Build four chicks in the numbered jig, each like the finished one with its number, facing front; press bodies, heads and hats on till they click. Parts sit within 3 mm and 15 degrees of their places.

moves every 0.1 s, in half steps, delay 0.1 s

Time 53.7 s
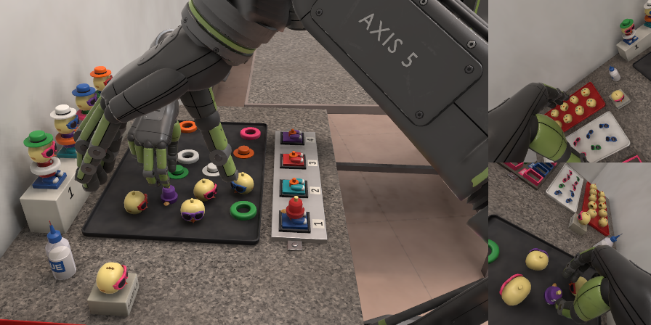C533 R463616427500600500475500403033t515522625i524570626m506571625r490540566l479539560e531555487 L481559340501600500600499493096t515512623i521394624m504394625r487393622l472396602e553543288

hold
hold
hold
R501520502e497506490
R502542504
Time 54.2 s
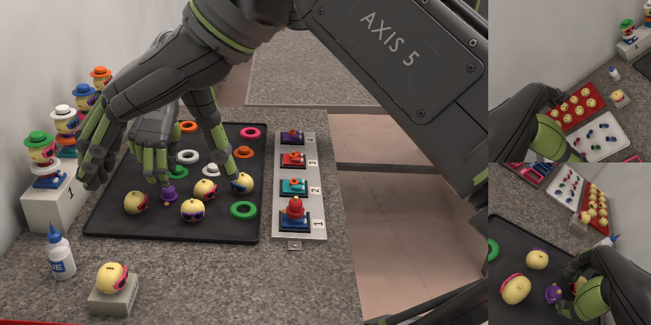C533 R463616427500600500475500403033t515522625i524570626m506571625r490540566l479539560e531555487 L481559340501600500600499493096t515512623i521394624m504394625r487393622l472396602e553543288

R504544503
R503532501t500506500i500494500m500495500
R501518502
Rt499506500i500494500
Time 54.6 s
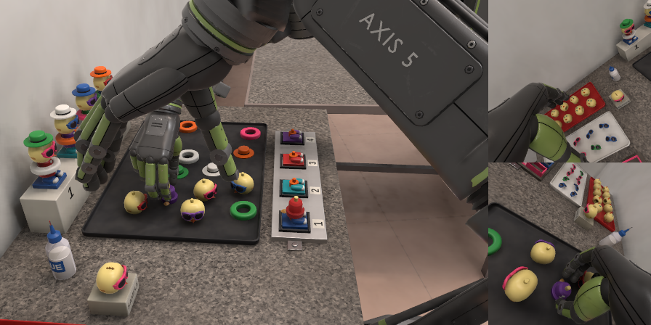C533 R463625427500600500475500403031t515523625i524570626m506570625r490540566l479539560e531559485 L481559340501600500600499493096t515512623i521394624m504394625r487393622l472396602e553543288

Rt499505500i500494500m500495500
Rt500505500i500494500m500495500
R504498503t500502500i500496500m500495500
Rt501500499i499499499m500495500
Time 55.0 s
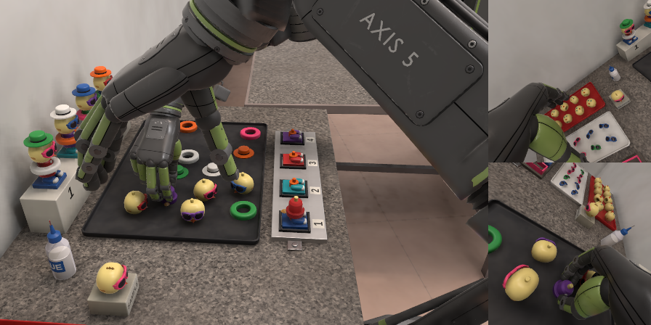C533 R463626427500600500475500403019t514529625i524563626m506563625r490540566l479539560e531560484 L481559340501600500600499493096t515512623i521394624m504394625r487393622l472396602e553543288

Rt501504499i499496499m500499500
R504494503500502500500t501511498i499494499m500498499r500500499l500500499
R510470502500506500500t501516496i499492498m500497498r500500497l500500497
R521446503500514500500t501514497l501500497
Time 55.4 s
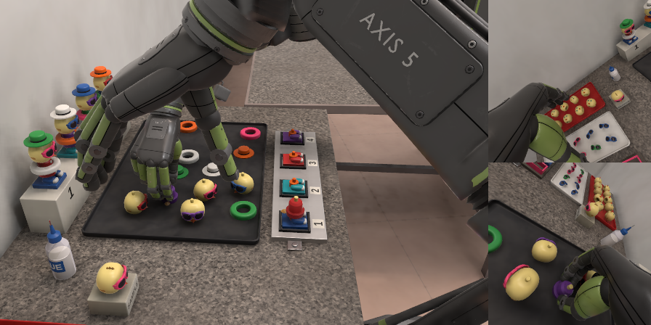C533 R463625427500600500475500403017t515529625i524561626m506561626r490540566l479539560e531560485 L481559340501600500600499493096t515512623i521394624m504394625r487393622l472396602e553543288

R539440508501528502500m500495498r500500497e515440568
R557446508500540500500i498492497r500500497l501501497e522420572
R566458508500544500500t503515495i498491497m500494497r500500497e524410557 Le497498499
R565472506499544498500t503516495r500500497e519416535
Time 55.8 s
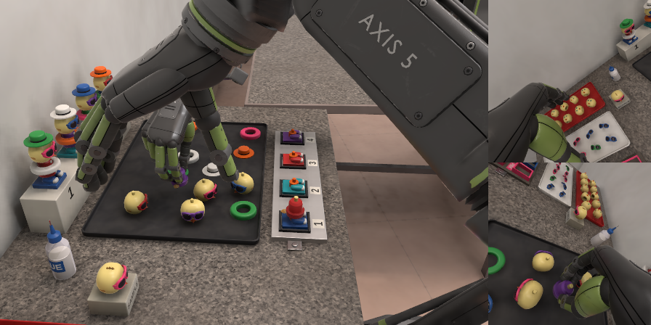C533 R470615428499600501457500410016t514530625i524561626m506562625r490540562l479539556e534547498 L481559340501600500600499493096t515512623i521394624m504394625r487393622l472396602e553543288

R563484505498542496500r500500497l500500498
R561488506498542496500i498490497l500500498e518448518
R565490506501544497500r500501497l500500498e519482526
R568494507501546497500e518520533
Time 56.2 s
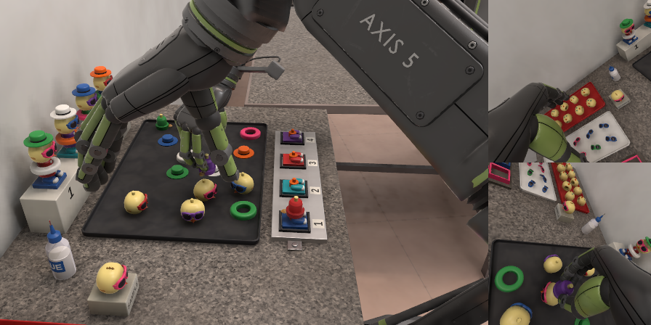C533 R484610429500600500431500428015t514531625i524561626m507562625r491540559l479540553e539531504 L481559340501600500600499493096t515512623i521394624m504394625r487393622l472396602e553543288

R568494507500550500500e514534529
R578498509500558500500r499501499l500501499e507528514
R591502509500566500500e496524497 Le502496499
R596506509500570500500e485524483
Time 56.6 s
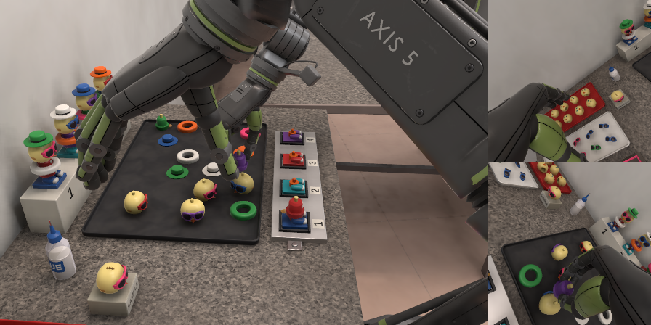C533 R499610431501600501409501458015t514531625i524561626m507562625r490541557l479540552e542536510 L481559340501600500600499493096t515512623i521394624m504394625r487393622l472396602e553543288

R593508508500568500500r500502499l500501499e474528466
R584514508502562499500e467530451
R568512507502550499500
R538508506502528499500
